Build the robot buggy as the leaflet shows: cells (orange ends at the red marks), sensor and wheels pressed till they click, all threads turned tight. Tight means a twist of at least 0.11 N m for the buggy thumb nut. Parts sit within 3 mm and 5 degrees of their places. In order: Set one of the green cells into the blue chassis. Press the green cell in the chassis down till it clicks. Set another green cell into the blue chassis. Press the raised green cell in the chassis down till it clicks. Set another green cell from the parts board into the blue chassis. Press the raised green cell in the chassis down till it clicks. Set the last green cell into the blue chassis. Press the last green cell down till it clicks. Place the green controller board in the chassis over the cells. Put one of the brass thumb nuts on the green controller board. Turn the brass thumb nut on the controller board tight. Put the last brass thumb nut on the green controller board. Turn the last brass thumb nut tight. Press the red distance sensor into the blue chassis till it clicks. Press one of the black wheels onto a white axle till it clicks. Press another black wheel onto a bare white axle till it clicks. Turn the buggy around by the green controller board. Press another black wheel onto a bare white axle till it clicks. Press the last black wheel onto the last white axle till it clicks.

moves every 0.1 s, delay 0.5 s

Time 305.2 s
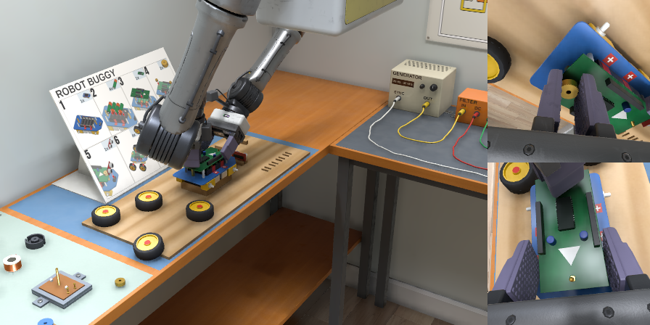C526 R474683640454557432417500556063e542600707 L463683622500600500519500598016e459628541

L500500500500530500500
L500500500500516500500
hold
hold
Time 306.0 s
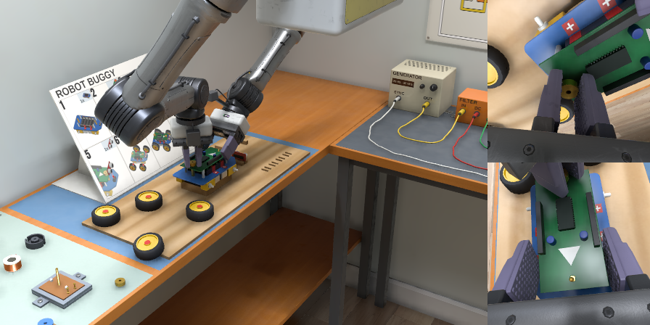C526 R474683639454557432417500556063e542600707 L463683623500600500598500519016e441617546

hold
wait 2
L500500500500493500500
L500500500500482500500
L500500500500468500500
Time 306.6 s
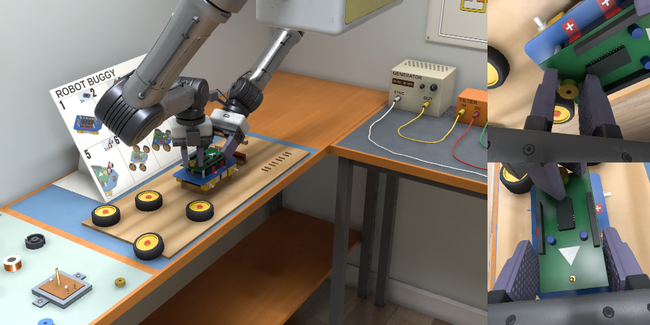C526 R474683639454557432417500556063e542600707 L463683623500600500598500519028e441617546

L500500500500455500500
L500500500500447500500
L501500500500445500500e529518492
L501500500500445500500
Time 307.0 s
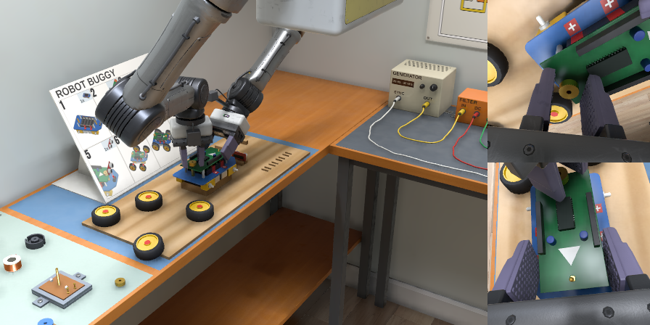C526 R474683640454557432417500556063e542600707 L463683623500600500597500526028e441618546

L500501500500445500500
L499500500500445501500
L500500500500445501500
L501500500500446500500e536513501
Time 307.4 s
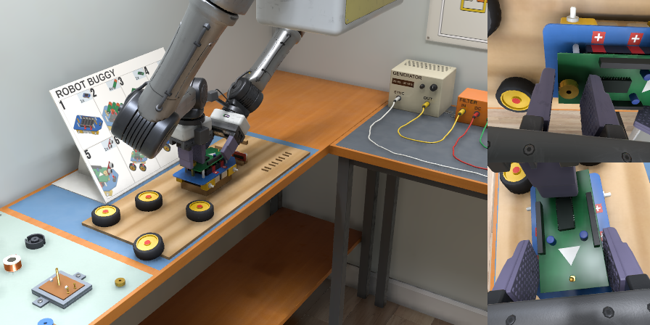C526 R474683639454557432417500556063e542600707 L463682623500600500560500580028e448623543

L500500500500446500500
L500500500500445500500
L500500500500445500500
L500500501500445500500
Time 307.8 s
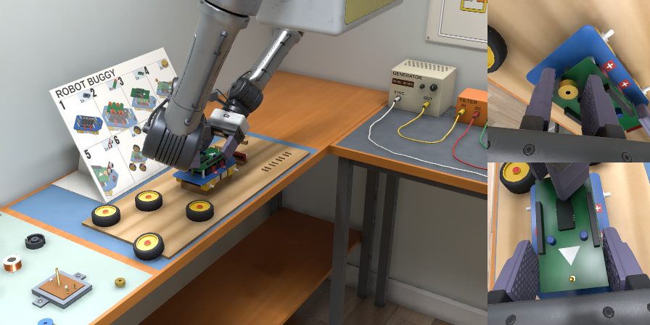C526 R474683640454557432417500556063e542600708 L463682622500600500483500599028e461629541

L500500500500445500500
L500500500500445500500
L500500500499446500500
L500500500499453500500
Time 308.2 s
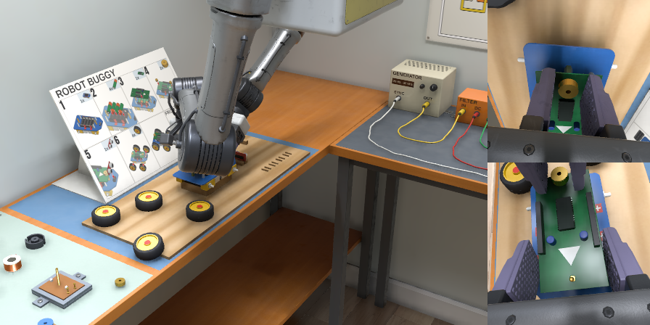C526 R474683639454557432417500556063e542600708 L463682622500600500417500556028e476634542

L500500500500463501500e529497514
L500500500500477501500
hold
hold
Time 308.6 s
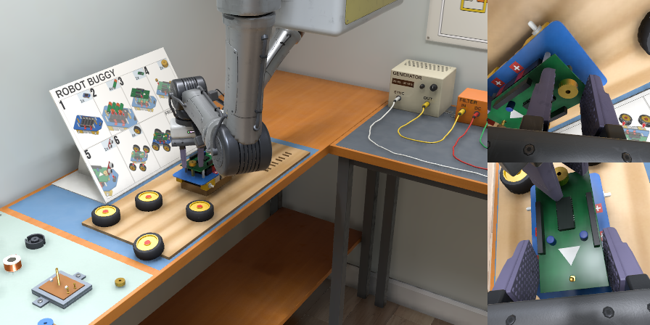C526 R474683639454557432417500556063e542600708 L463683622501600501402501479028e492636546

hold
L500500500500500500500
Le496501498
Le490502494
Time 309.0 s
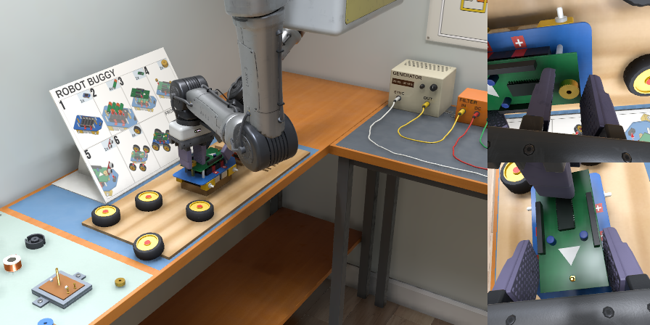C526 R474683639454557432417500556063e542600707 L463683623500600500422500437028e504635552

L500500500
hold
hold
hold
hold
